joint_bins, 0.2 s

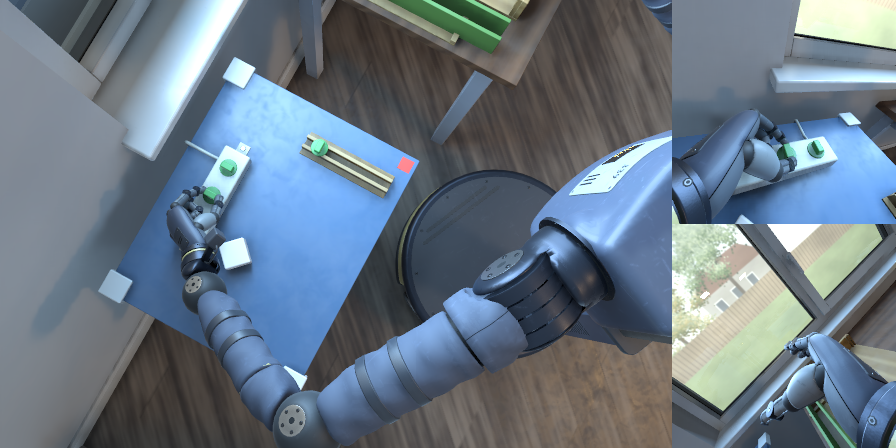R joints 4 30 -7 131 32 -36 85, 527 -138 327, 45 89 -11, 89 -44 13, 96, tips 15 -12 123, 21 106 124, 4 106 125, -13 107 122, -28 104 102. L joints 9 79 -44 79 -6 19 136, 503 492 55, 30 -65 -70, -91 -42 0, 10, tips 17 -29 124, 16 -63 126, 7 -45 62, -10 -43 56, -22 -41 51. Torso joints 700. Base. Camera 228 411 1210, 8 -7 -99, -60 -80 1

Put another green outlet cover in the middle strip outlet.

128 128 128 128 128 128 128 255 128 128 128 128 128 128 128 128 128 128 128 128 128 128 128 129 128 127 128 127 128 129 29 128 136 130 127 120 130 128 128 128 128 128 128 128 128 128 128 128 128 128
